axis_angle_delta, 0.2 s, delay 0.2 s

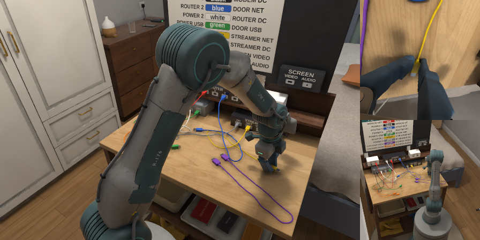R 524 -292 13, 19 -16 -97, 90 -36 24, 14. Base. Camera -169 -275 645, 74 37 -56, 41 -91 -5

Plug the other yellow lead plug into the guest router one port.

position: 0.1 0.0 2.1; rotation: -0.89 0.45 -0.05 0.2; gripper: 0.7
base: 0.0 0.0 0.0
